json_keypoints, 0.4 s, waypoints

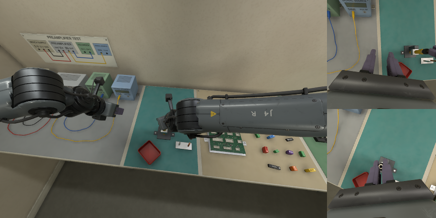R 522 35 168, 48 28 -83, 50 -86 0, 11. L 510 246 233, 49 -10 -87, -21 -98 0, 32. Camera 232 8 664, 58 6 -81, 11 -99 0
{"right": {"points": [464.6, 1.2, 267.9, 514.2, 48.2, 168.0, 529.7, 21.5, 167.9]}, "left": {"points": [451.9, 258.0, 336.6, 505.1, 220.3, 232.6, 515.8, 271.1, 232.6]}}

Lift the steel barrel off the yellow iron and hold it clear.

{"right": {"points": [464.5, 1.4, 281.9, 516.8, 43.6, 182.0, 526.9, 26.2, 182.0]}}
